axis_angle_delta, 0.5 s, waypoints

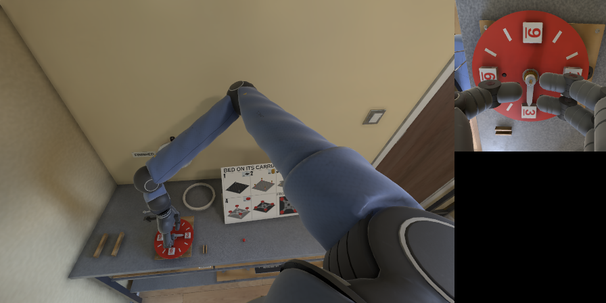R 555 -3 67, 0 0 -100, 89 -45 0, 18, tips 0 -21 158, 15 20 160, -15 19 160. Base. Camera 132 -46 836, 67 -38 -63, -49 -87 0

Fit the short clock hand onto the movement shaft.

position: 0.4 0.7 0.0; rotation: 0.15 0.51 0.85 0.5; gripper: 1.8; thumb: 0.0 0.0 0.0; index: 0.0 0.0 0.0; middle: 0.0 0.0 0.0
base: 0.0 0.0 0.0
